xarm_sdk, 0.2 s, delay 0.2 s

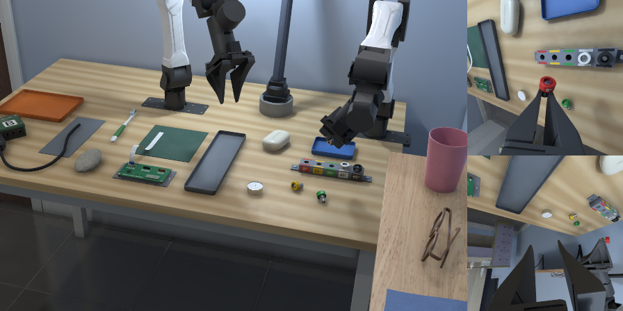R 323 -59 177, 52 41 -75, -69 71 -10, 39. L 351 206 119, -13 -49 -86, 25 82 -51, 11. Camera 1678 316 835, -83 -22 -50, -27 96 2
right.set_servo_cartesian([322.9, -58.8, 176.7, -172.5, 41.0, -130.9])
right.set_gripper_position(443)
left.set_servo_cartesian([351.4, 206.2, 119.4, -149.6, 0.7, 163.4])
left.set_gripper_position(121)

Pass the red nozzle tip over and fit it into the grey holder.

right.set_servo_cartesian([310.0, -15.2, 185.4, -166.2, 47.2, -119.3])
left.set_servo_cartesian([341.3, 188.9, 120.1, -144.0, -8.2, 176.3])
left.set_gripper_position(8)
